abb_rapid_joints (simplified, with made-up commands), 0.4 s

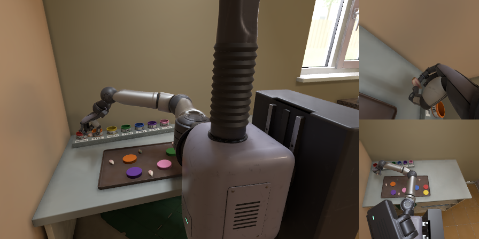R joints 94 100 92 89 -90 -60 -1, 424 -532 97, -1 1 -100, 98 -18 -1, 6, tips 15 26 90, 15 51 91, 5 36 57, -9 35 50. Torso joints 729. Base. Camera 193 301 461, -17 -92 -35, -98 18 0
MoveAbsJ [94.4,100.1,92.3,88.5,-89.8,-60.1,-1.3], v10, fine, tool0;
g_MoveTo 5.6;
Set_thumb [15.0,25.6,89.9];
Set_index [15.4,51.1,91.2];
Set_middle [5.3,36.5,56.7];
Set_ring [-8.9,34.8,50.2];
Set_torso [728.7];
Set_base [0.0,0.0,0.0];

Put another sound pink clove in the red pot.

MoveAbsJ [94.8,84.4,91.5,59.8,-97.0,-59.3,6.3], v300, fine, tool0;
g_MoveTo 0.0;
Set_thumb [15.5,28.5,88.8];
Set_index [16.0,48.5,90.1];
Set_middle [5.3,37.5,55.9];
Set_ring [-8.9,34.8,50.1];
Set_base [-0.1,-0.2,0.0];
